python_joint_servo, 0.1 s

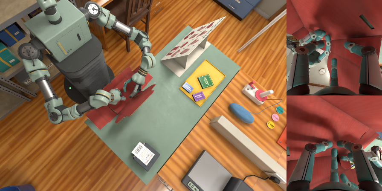R joints 69 24 -58 99 -132 106 130, 514 -8 882, 6 47 -88, 9 88 47, 14, tips 0 -14 145, 14 8 147, -14 8 146. L joints 57 33 -43 96 -110 81 91, 553 44 918, 15 -83 -54, 44 54 -71, 59, tips 0 38 147, 33 -19 147, -33 -19 147. Torso joints 266. Base. Camera 762 -199 1919, -13 28 -95, 73 68 10
right.servo_j([1.208, 0.420, -1.016, 1.728, -2.308, 1.847, 2.266])
right.gripper.move(0.014)
right.move_thumb(0.000, -0.014, 0.145)
right.move_index(0.014, 0.008, 0.147)
right.move_middle(-0.014, 0.008, 0.146)
left.servo_j([0.988, 0.578, -0.755, 1.682, -1.911, 1.412, 1.591])
left.gripper.move(0.059)
left.move_thumb(0.000, 0.038, 0.147)
left.move_index(0.033, -0.019, 0.147)
left.move_middle(-0.033, -0.019, 0.147)
torso.move(0.266)
base.move(0.000, 0.000, 0.000)

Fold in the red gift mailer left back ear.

right.servo_j([1.197, 0.421, -1.021, 1.725, -2.311, 1.843, 2.264])
right.gripper.move(0.028)
right.move_thumb(0.000, -0.033, 0.151)
right.move_index(0.014, 0.008, 0.146)
left.servo_j([0.975, 0.629, -0.740, 1.742, -1.871, 1.435, 1.555])
left.gripper.move(0.060)
left.move_thumb(0.000, 0.039, 0.147)
left.move_index(0.032, -0.018, 0.147)
left.move_middle(-0.033, -0.019, 0.146)
